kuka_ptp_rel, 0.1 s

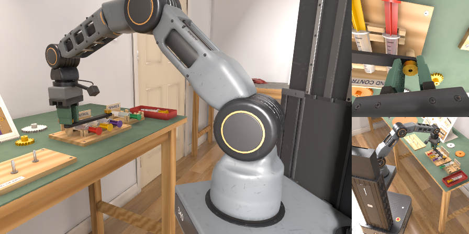R joints 47 39 74 0 67 -21, 433 -403 68, 0 0 -100, 44 90 0, 25. Torso joints 368. Base. Camera 325 390 259, -28 -93 -24, -96 28 1

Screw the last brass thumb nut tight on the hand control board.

PTP_REL {A1 -0.02, A2 -0.02, A3 0.04, A4 -0.04, A5 -0.03, A6 11.65}
GRIP(16.3)
